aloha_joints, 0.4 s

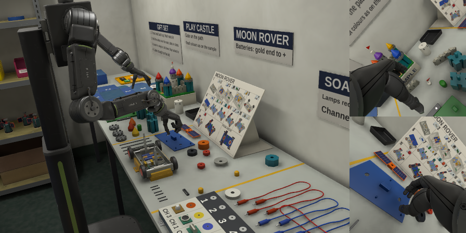R joints -16 22 -18 110 0 -54 26, 380 -189 876, -2 0 -100, 100 5 -2, 25, tips 13 20 105, 20 58 106, 6 58 105, -8 33 55, -18 33 50. L joints 78 79 -126 111 13 -24 77, 410 357 962, 0 0 -100, -98 18 0, 81, tips 13 10 103, 18 -89 104, 3 -90 105, -11 -90 102, -24 -88 86. Torso joints 920. Base. Camera -78 -1470 1451, 33 88 -35, 92 -38 -9
[1.357, 1.376, -2.197, 1.937, 0.228, -0.414, 1.344, 1.00, 0.013, 0.010, 0.103, 0.018, -0.089, 0.104, 0.003, -0.090, 0.105, -0.011, -0.090, 0.102, -0.024, -0.088, 0.086, -0.278, 0.385, -0.320, 1.922, -0.003, -0.943, 0.451, 0.31, 0.013, 0.020, 0.105, 0.020, 0.058, 0.106, 0.006, 0.058, 0.105, -0.008, 0.033, 0.055, -0.018, 0.033, 0.050, 0.920, 0.000, 0.000, 0.000]

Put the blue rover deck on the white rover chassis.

[1.356, 1.377, -2.196, 1.940, 0.226, -0.415, 1.345, 1.00, 0.013, 0.010, 0.103, 0.018, -0.089, 0.104, 0.003, -0.090, 0.105, -0.011, -0.090, 0.102, -0.024, -0.088, 0.086, -0.176, 0.238, -0.409, 1.768, -0.125, -0.916, 0.458, 0.31, 0.013, 0.020, 0.105, 0.020, 0.058, 0.106, 0.006, 0.058, 0.106, -0.008, 0.033, 0.055, -0.018, 0.033, 0.050, 0.920, 0.000, 0.000, 0.000]
